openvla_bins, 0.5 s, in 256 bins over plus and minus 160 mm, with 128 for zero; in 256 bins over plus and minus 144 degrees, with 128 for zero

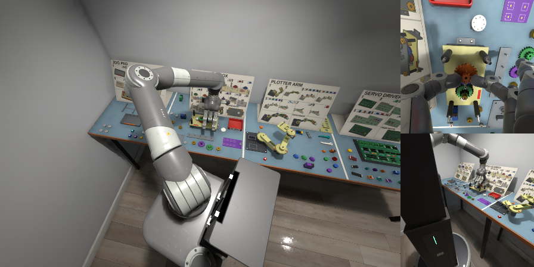R 73 -110 1013, -1 60 80, -20 78 -59, 15, tips 0 -22 158, 30 98 176, 0 16 160, -30 98 176. Base. Head -64 56. Camera 874, 0 -56 -83

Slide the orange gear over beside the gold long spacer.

128 129 130 128 128 128 20 128 125 130 128 128 128 128 133 130 128 128 128 128 128 128 128 128
